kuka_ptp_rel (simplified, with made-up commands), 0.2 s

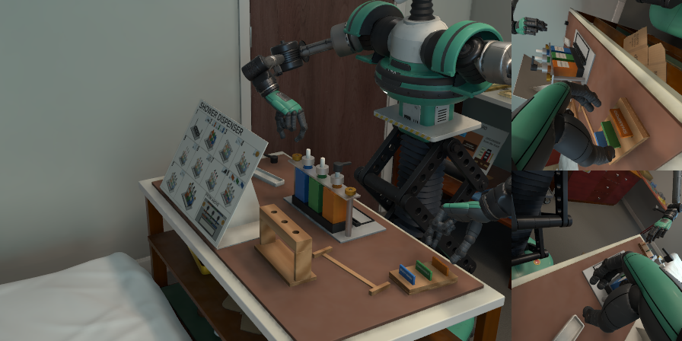R joints 64 46 -62 102 108 -85 -72, 399 -95 971, 1 6 -100, -52 85 5, 34, tips 15 22 124, 24 71 125, 7 71 125, -10 40 66, -22 39 60. L joints 45 100 -76 83 160 -61 -158, 366 522 899, 56 -5 -83, 9 100 0, 63, tips 15 -8 124, 24 -86 125, 7 -86 125, -10 -40 66, -21 -39 59. Torso joints 297. Base. Camera 1292 1424 1627, -42 -82 -40, -89 46 -1

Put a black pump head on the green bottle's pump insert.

R: PTP_REL {A1 -1.02, A2 3.00, A3 -0.82, A4 -1.90, A5 0.99, A6 -6.29, A7 -12.58}
R: GRIP(34.3)
L: PTP_REL {A1 0.03, A2 0.07, A3 0.05, A4 0.04, A5 -0.01, A6 -0.05, A7 0.05}
L: GRIP(63.7)
